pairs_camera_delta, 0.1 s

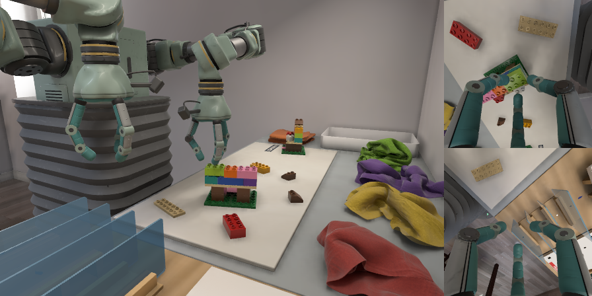R -201 5 511, 0 97 24, -14 24 -96, 47, tips 0 -31 147, 27 16 147, -27 16 147. L -26 19 702, 0 97 24, -99 -4 15, 36, tips 0 26 146, 22 -13 146, -23 -13 146. Base. Camera 317, 0 -97 -24

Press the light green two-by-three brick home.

R: position x=+0 y=+0 z=+0 grip=-1 thumb thumb_x=+0 thumb_y=+0 thumb_z=+0 index index_x=+0 index_y=+0 index_z=+0 middle middle_x=+0 middle_y=+0 middle_z=+0 | L: position x=+4 y=+0 z=+0 grip=-7 thumb thumb_x=+0 thumb_y=-3 thumb_z=+0 index index_x=-4 index_y=+2 index_z=+0 middle middle_x=+2 middle_y=+2 middle_z=+0 | base forward=+0 left=+0 turn_left=+0.0
